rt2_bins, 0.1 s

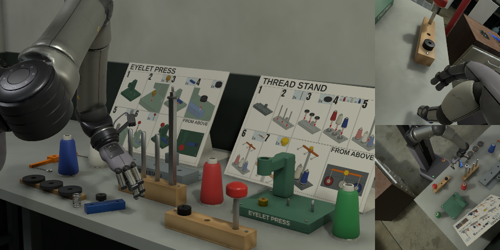R 441 -126 57, 24 -20 -95, -65 -76 0, 37, tips 13 14 104, 20 64 105, 5 64 105, -9 34 56. Base. Camera -644 -742 461, 89 40 -20, 41 -91 1

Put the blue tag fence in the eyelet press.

0 126 139 130 134 134 128 137 128 128 128 128 128 128 128 128 128 128 128 128 128 128 128
